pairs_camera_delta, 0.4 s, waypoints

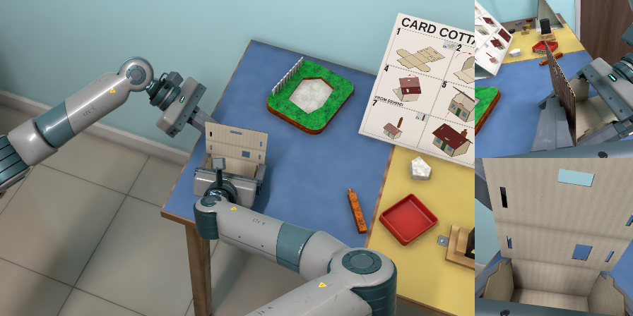R 0 -2 1301, 18 -45 87, 98 20 -10, 111. L -10 -30 1234, 78 57 24, -39 76 -53, 0. Base. Camera 1094, 3 -56 -82

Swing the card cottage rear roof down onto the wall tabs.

R: position x=+3 y=-6 z=+4 rotation rx=+2.0 ry=+0.4 rz=-0.2 grip=+2 | L: position x=-3 y=+4 z=-30 rotation rx=+0.2 ry=-4.3 rz=-6.0
